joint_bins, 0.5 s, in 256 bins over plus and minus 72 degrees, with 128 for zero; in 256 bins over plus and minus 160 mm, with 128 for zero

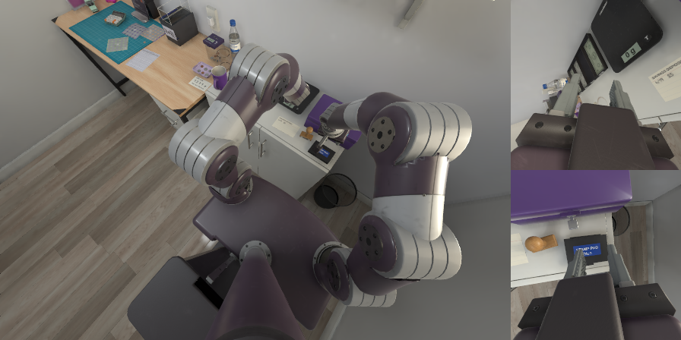R joints -37 26 26 91 -48 32 72, 476 16 133, 41 -18 -89, 5 -97 22, 37. L joints 1 -8 70 78 -105 25 37, 543 288 193, 66 42 -63, -53 -33 -78, 50. Torso joints 693. Camera -15 36 743, 28 22 -93, 62 -78 0

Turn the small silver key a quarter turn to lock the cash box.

118 146 134 104 104 138 155 87 141 132 121 127 135 127 120 135 128
